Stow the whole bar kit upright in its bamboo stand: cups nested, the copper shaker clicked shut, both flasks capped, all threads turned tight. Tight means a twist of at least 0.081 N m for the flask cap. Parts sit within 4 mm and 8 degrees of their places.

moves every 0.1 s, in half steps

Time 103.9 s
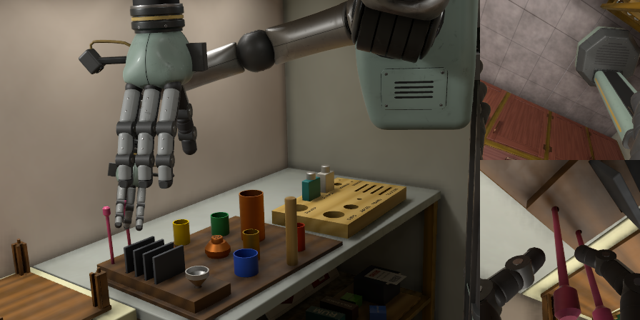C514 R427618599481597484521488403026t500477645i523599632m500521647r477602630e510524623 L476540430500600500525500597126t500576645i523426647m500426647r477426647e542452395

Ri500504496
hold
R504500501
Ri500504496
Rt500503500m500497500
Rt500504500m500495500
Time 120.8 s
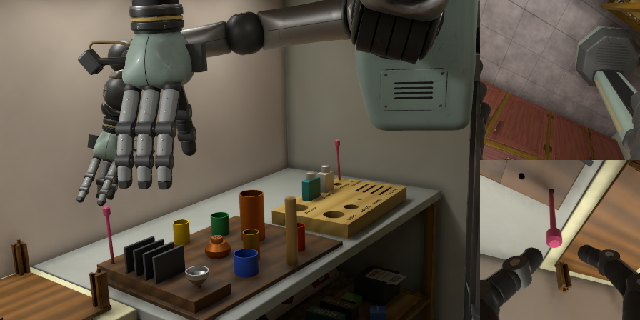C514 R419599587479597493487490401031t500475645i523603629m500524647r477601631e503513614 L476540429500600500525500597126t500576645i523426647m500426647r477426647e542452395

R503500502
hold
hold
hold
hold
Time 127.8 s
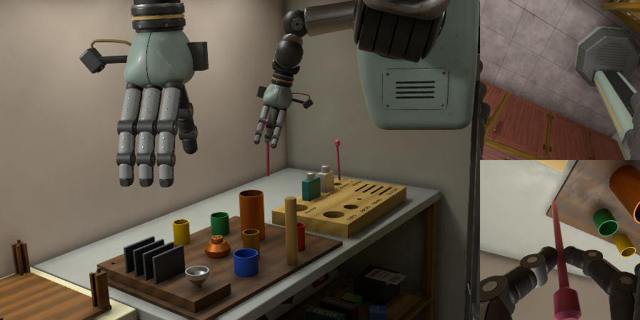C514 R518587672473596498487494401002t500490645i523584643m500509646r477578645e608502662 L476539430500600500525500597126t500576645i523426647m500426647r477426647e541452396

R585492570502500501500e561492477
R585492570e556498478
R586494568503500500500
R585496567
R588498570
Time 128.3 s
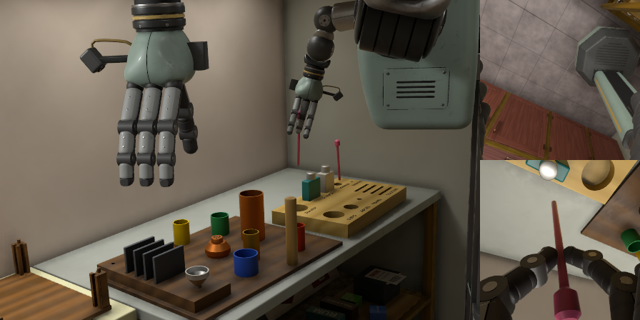C514 R541585692472596499487496401002t500490645i523584643m500509646r477578645e623500656 L476539430500600500525500597126t500576645i523426647m500426647r477426647e541452396

R585496570498500499500
R585498570
R583502569498500499500e501498498
R583506569498502496500
R582516568
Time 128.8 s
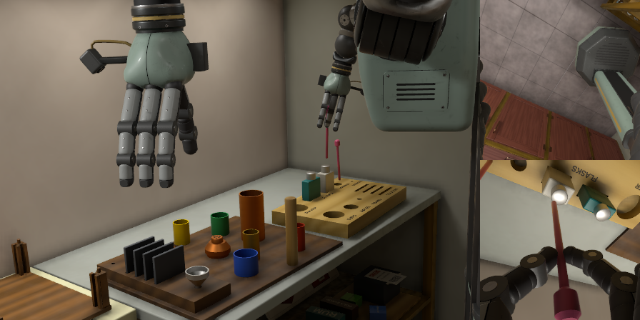C514 R565586712474597498487494401002t500490645i523584643m500509646r477578645e624498655 L476539430500600500525500597126t500576645i523426647m500426647r477426647e541452396

R577532564498500499500
R574550558
R563562550
R550560540
R531550522
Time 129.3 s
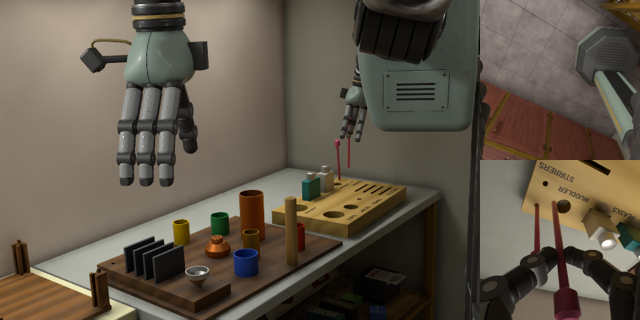C514 R583600727474597496487493401002t500490645i523584643m500509646r477578645e614501660 L476539430500600500525500597126t500576645i523426647m500426647r477426647e541452396

R515534507
R506514499
hold
hold
hold
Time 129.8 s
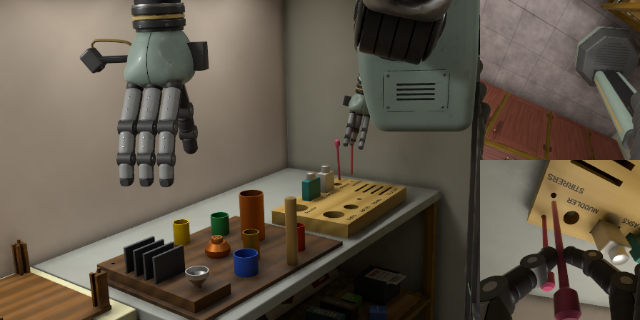C514 R584604728475597497487493401002t500490645i523584643m500509646r477578645e612503661 L476539430500600500525500597126t500576645i523426647m500426647r477426647e541452396

hold
hold
R499498494
hold
hold
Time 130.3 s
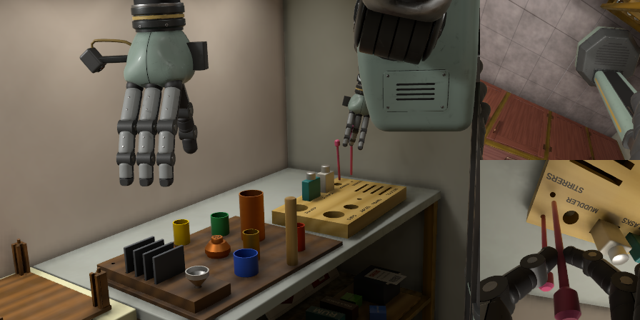C514 R584605728475597497487493401002t500490645i523584643m500509646r477578645e613503661 L476539430500600500525500597126t500576645i523426647m500426647r477426647e541452396

hold
hold
R502506497
R502512497
R502516497
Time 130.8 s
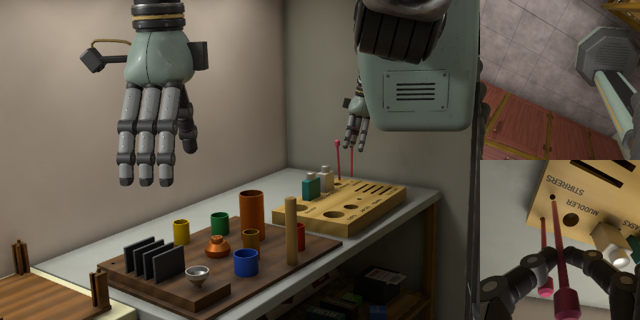C514 R584607728475597497487493401002t500490645i523584643m500509646r477578645e612503661 L476539430500600500525500597126t500576645i523426647m500426647r477426647e541452396

R504514498
R502508497
hold
hold
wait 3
R503500500
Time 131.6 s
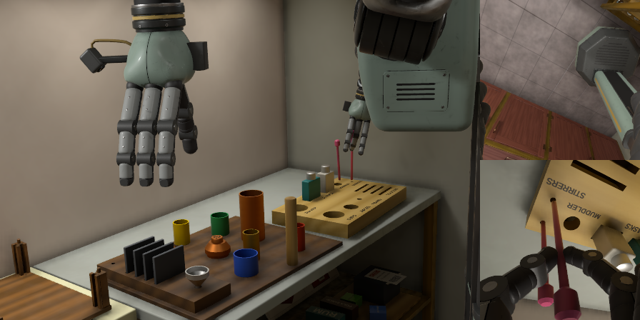C514 R584609728475597497487493401002t500490645i523584643m500509646r477578645e612504661 L476539430500600500525500597126t500576645i523426647m500426647r477426647e541452396

R503506500
R501508498
R502508497
R502508497
R501508498
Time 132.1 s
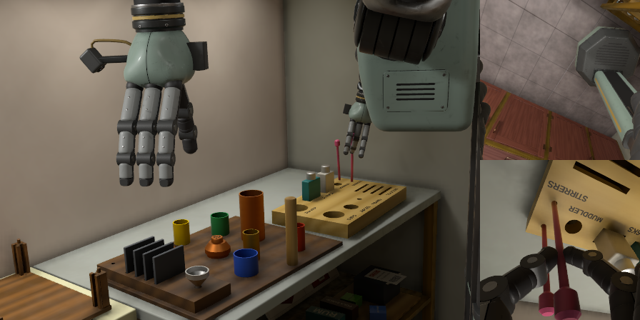C514 R584611728475597497487493401002t500490645i523584643m500509646r477578645e611505661 L476539430500600500525500597126t500576645i523426647m500426647r477426647e541452396

R502506497
R501506496
R501508496
R501508496
R502506497
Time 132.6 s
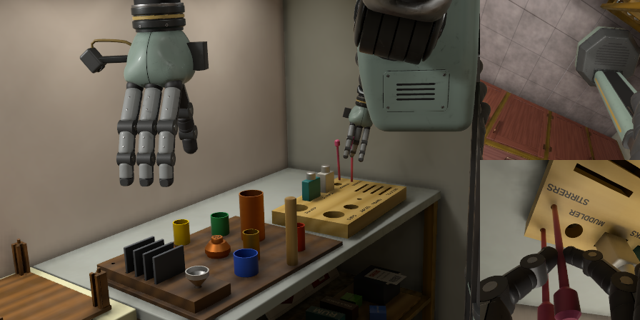C514 R584614728475597497487493401002t500490645i523584643m500509646r477578645e610506662 L476539430500600500525500597126t500576645i523426647m500426647r477426647e541452396

R504506495
R504508495
R501508496
R501508496
R504506495
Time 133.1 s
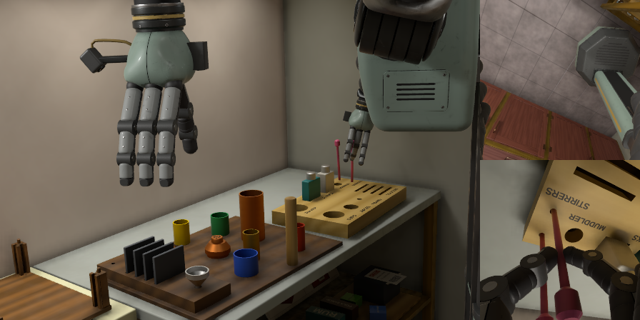C514 R585617728475597497487493401002t500490645i523584643m500509646r477578645e609506662 L476539430500600500525500597126t500576645i523426647m500426647r477426647e541452396

R502502497
hold
R502498497
hold
R501498498
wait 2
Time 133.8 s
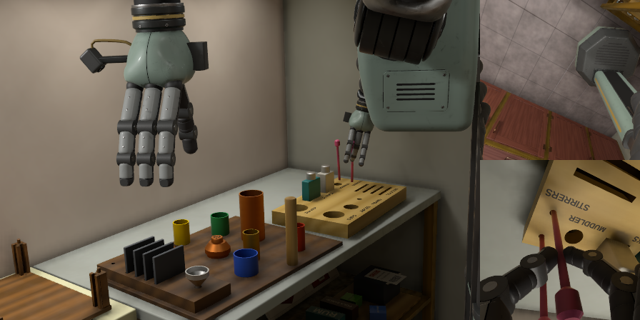C514 R585617727475597497487493401002t500490645i523583643m500510646r477578645e609506662 L476539430500600500525500597126t500576645i523426647m500426647r477426647e541452396

hold
Rt500506498i500503498m500491497
Rt500501500i500501500m500499500
Rt500499500m500501500
hold
Rt500499499m500500499
Rt500499500i500499501m500501500
Rt500494500i500503498m500504500r500504498
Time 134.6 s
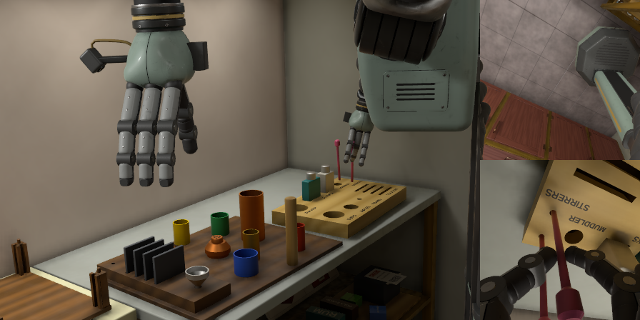C514 R585617727475597497487493401006t500488645i523584643m500512646r477578645e609506662 L476539430500600500525500597126t500576645i523426647m500426647r477426647e541452396

Rt500489500i500510493m500509500r500514492
Rt500489500i500514490m500510500r500517490
Ri500513491m500507500r500516490
Rt500496500m500503500r500512491
Ri500504497
